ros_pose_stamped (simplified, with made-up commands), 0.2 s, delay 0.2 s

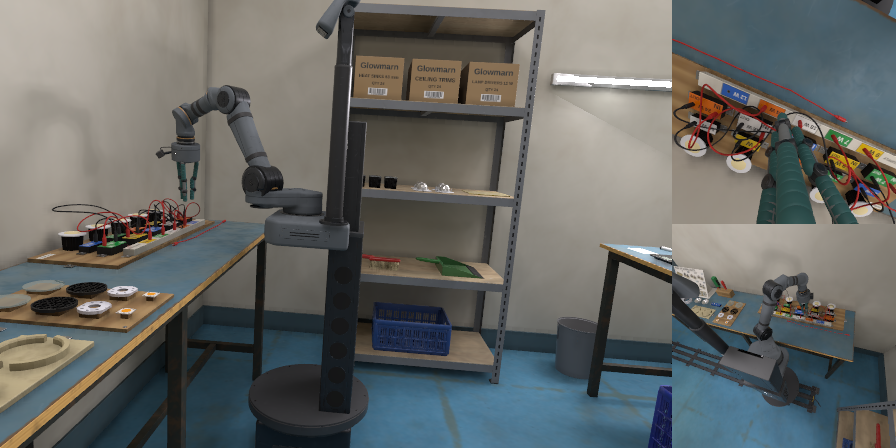R 514 -122 916, 3 -16 -99, -91 40 -10, 24. Base. Camera -146 1584 1124, 5 -99 -16, -100 -6 6
pose: {position: {x: 0.5143, y: -0.1221, z: 0.9162}, orientation: {x: 0.540, y: -0.837, z: 0.078, w: 0.030}}
gripper: {position: 0.0242}
base: {forward: 0.0000, left: 0.0000, turn_left: 0.000}

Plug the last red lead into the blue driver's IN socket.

pose: {position: {x: 0.4926, y: -0.0747, z: 0.9267}, orientation: {x: 0.505, y: -0.853, z: -0.115, w: -0.067}}
